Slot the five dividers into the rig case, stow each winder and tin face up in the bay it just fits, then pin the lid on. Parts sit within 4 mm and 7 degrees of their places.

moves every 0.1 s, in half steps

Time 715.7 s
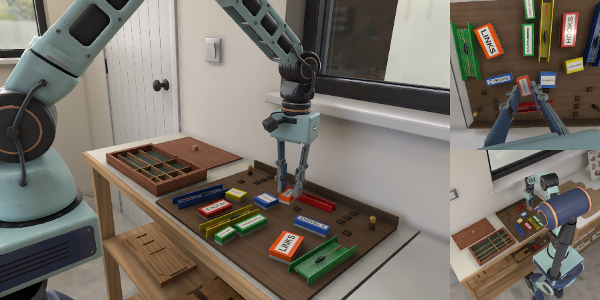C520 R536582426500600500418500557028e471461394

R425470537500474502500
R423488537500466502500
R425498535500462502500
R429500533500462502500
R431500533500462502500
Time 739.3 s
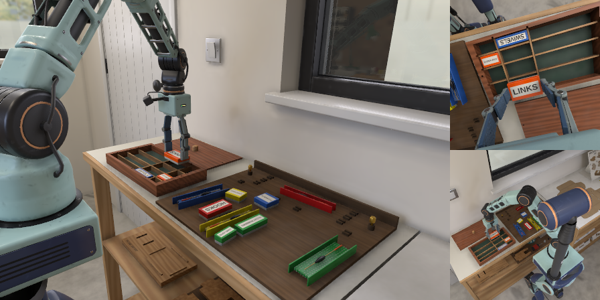C520 R459586493499600500432500574078e440462425

R500510500
R500512500
R500514500
R500516500
R500520500
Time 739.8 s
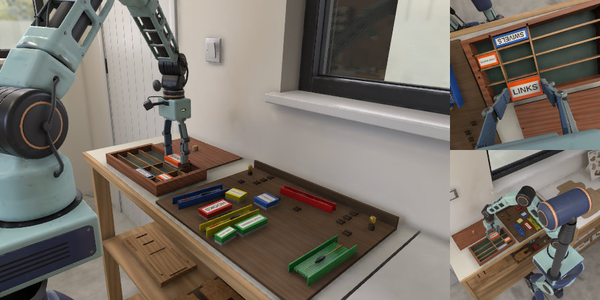C520 R459590493499600500432499574078e440464427

R500522500
R500516500
hold
hold
hold
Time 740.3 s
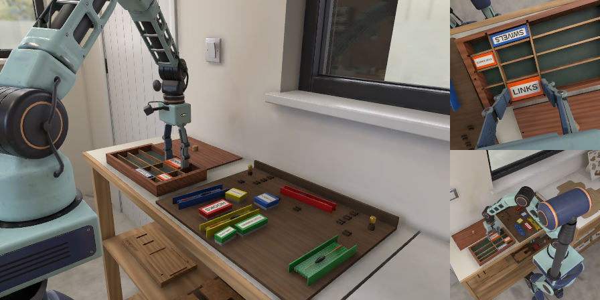C520 R459593493499600500432499574078e441465428

R500500500500500500510
R500500500500500500508
hold
hold
R500492500
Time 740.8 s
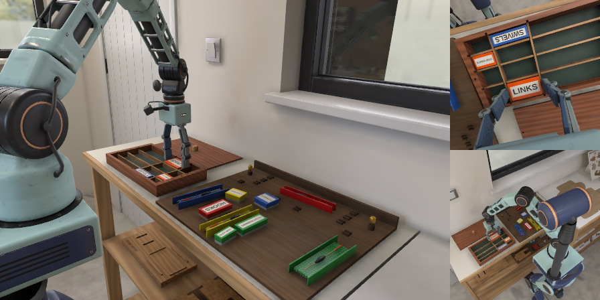C520 R459593493499600500432499574086e441465428

R500480500
R503468492
R509458481
R519460461500502500494
R531470438500504500500
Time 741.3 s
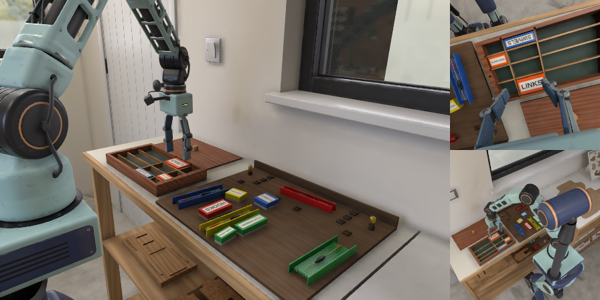C520 R461584487499600500433499574080e440460422

R540482419498506500481
R545492409498508500500
R545498405500510500475
R545500405500510500500
R545502407498510500500
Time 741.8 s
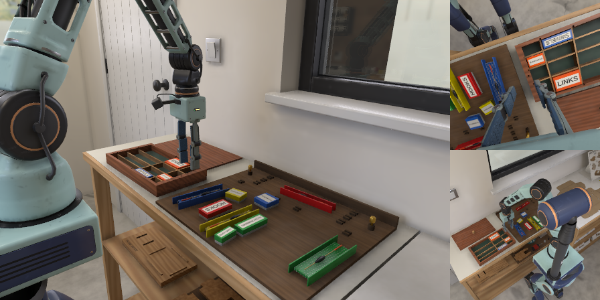C520 R473582462500600501439499580049e441451407

R542502415498508500500
R537504427498506500500
R531506438498504500500
R521510455498504500500
R514514471
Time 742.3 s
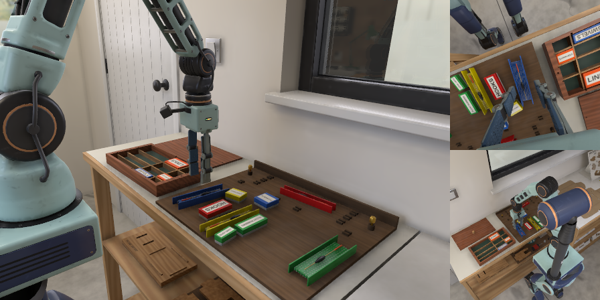C520 R481584445500600500443500582049e443448399

R507512484
R502506494
hold
hold
R500510500
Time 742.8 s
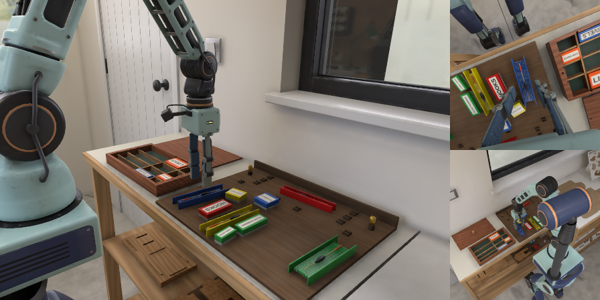C520 R482585444500600500443500582049e444449399

R502522500
R502532498
R502534498
R500530500
R500522502
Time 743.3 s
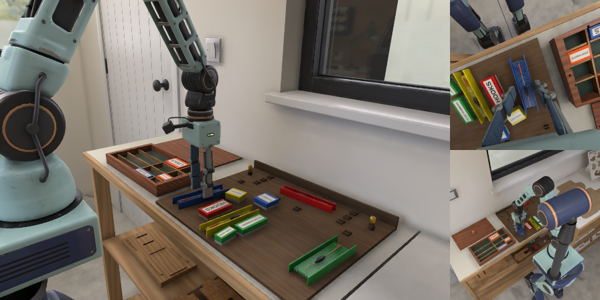C520 R482593443500600500443500583049e448452404

hold
R500502500
hold
R500500500500500500477
hold
hold
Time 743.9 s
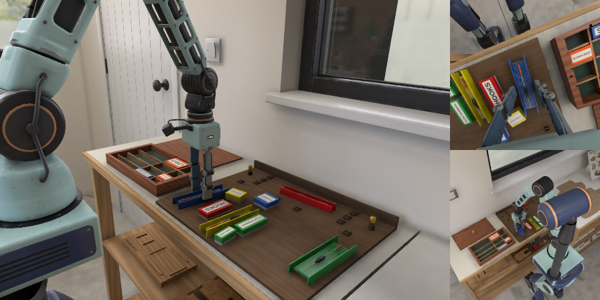C520 R482594443500600500443500582042e449452404

hold
hold
hold
hold
hold
R500486500
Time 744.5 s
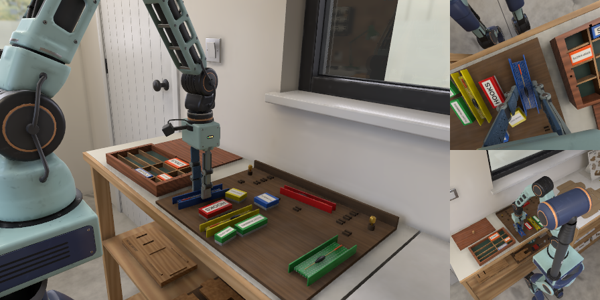C520 R482594443500600500443500582036e449452404

R500472500
R496454504
R491444511500502500500
R474444530500510500500
R456456549500520500500
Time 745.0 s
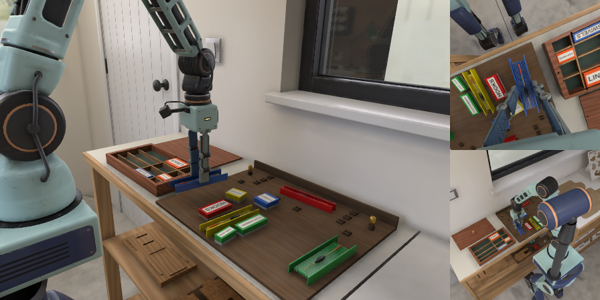C520 R480582446500600500446500584036e442448399

R450472559500530500500
R452488557500536500500
R456498553500536502500
R458500551502536502500
R458500549502538500500
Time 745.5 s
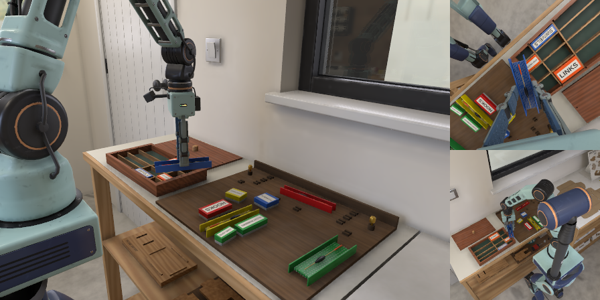C520 R467578462500600500475500597036e436449405

R456500549500538500500
R458500549502538500500
R458500549502538500500
R458500549502536500500
R458500551502536500500
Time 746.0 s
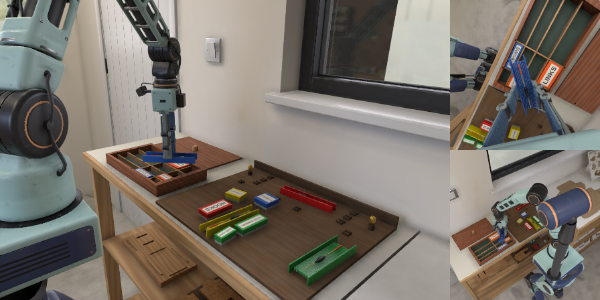C520 R456578475500600500511500599036e431451412

R458500549500538500500
R456500549500538500500
R456500549502538500500
R458498551502538500500
R458500549502536500500
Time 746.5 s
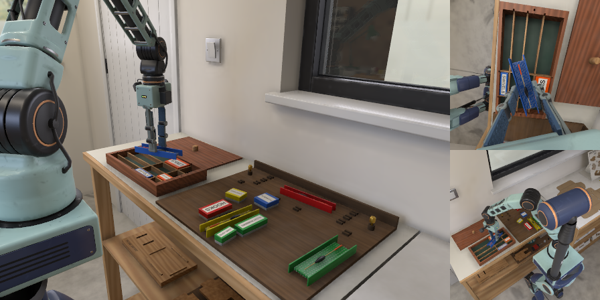C520 R444578489500600500546500589036e425456421

R458500551502536500500
R454502553502536500500
R452504555500534500500
R456510553500526500500
R463516545502516500500
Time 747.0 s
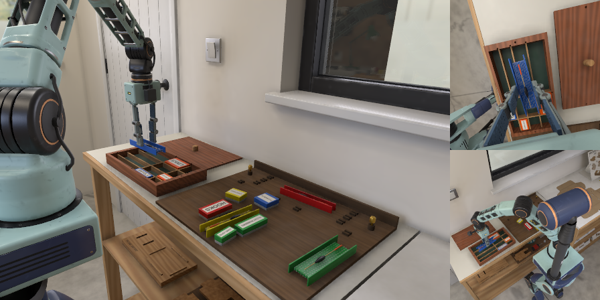C520 R432579503500600500571501571036e418463430

R474520528502508500500
R487520515
R496512506
hold
hold
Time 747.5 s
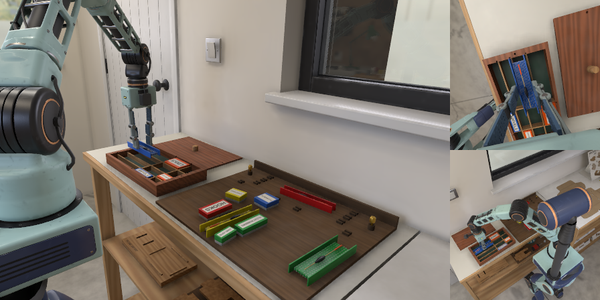C520 R428583507500600500573500568036e416466434

hold
hold
R502506500
R502514502
R502516502500502500500
R500512500
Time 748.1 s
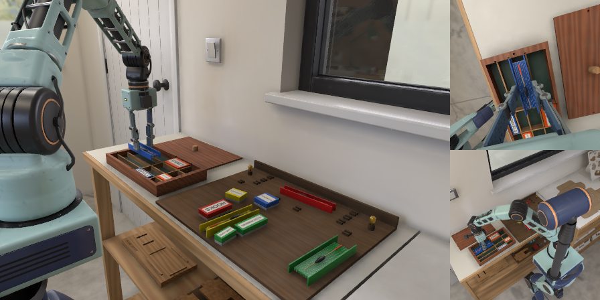C520 R429585508500600500574500568036e416467435

R500510498
R500512500
R500514500
R500516500
R500520500
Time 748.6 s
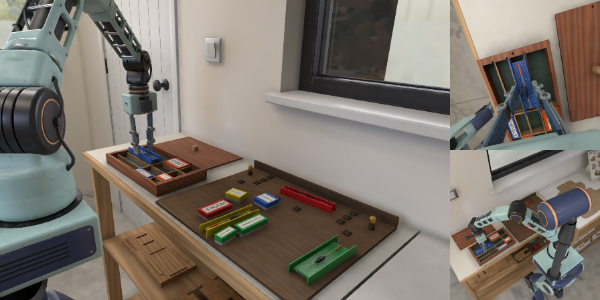C520 R429589508500600500574500567036e416469436

R500524500
R500516500
hold
hold
hold
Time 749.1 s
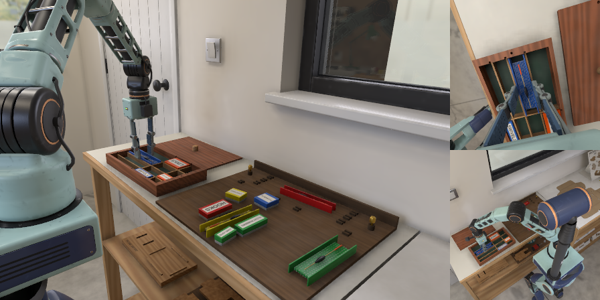C520 R429592508500600500574500567036e416470437

hold
R500500500500500500510
R500500500500500500508
hold
hold
R500494500
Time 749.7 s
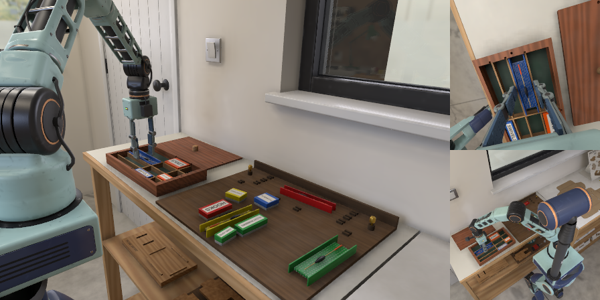C520 R429592508500600500574500567044e416470437

R500482500
R504468496
R515460487
R534464472
R555472456500498500500
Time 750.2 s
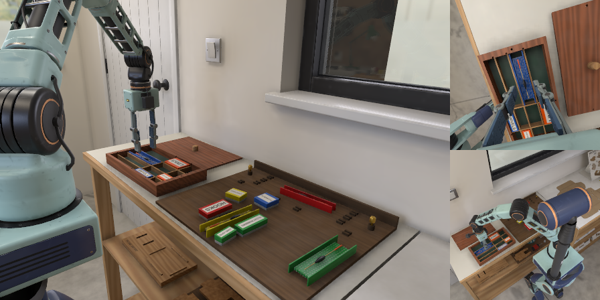C520 R432584505500600501574500567044e417465432

R570484445498496500500
R577494437498494500500
R581500436498494500503
R583500434500494500500
R581500434500492500500
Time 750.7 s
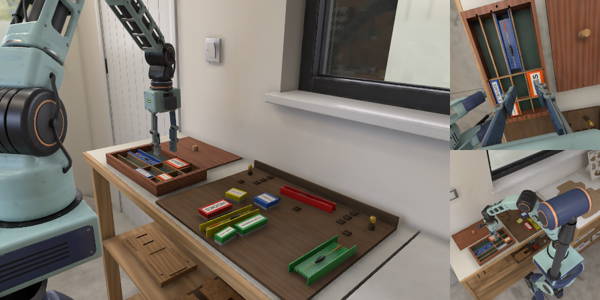C520 R453582488500600501570500571047e427458423

R581500434498492500500
R581500434498494500500
R581500434498494500500
R581500434498492500500
R581500434500492500503
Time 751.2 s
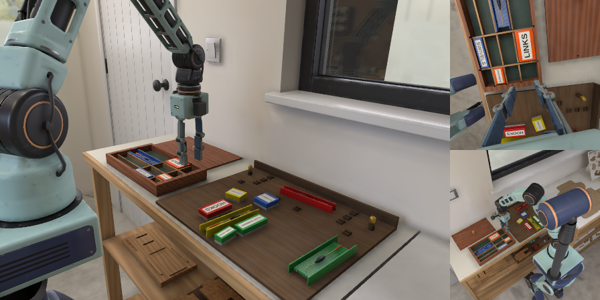C520 R475582470499600500565500576047e436454416

R581500434500494500500
R581500434498494498500
R577500437498494498500
R572502441498494500500
R564504448
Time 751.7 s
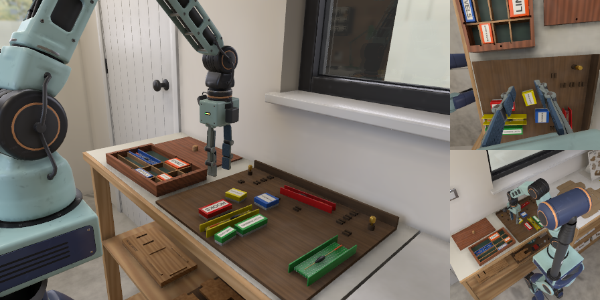C520 R496582452500600500560500580050e446454410

R551506458
R536508471
R525512482
R515512491
hold
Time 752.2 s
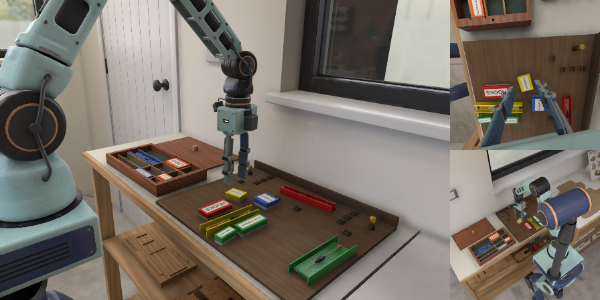C520 R506585445499600500560501580050e451456409

hold
hold
hold
R500510500500498500500
R500522502
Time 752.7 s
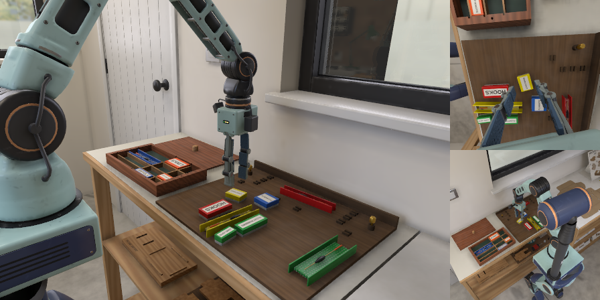C520 R506586445500600500560500580050e452456409

R500532502
R500536502
R500530500
R502520500
R500510500
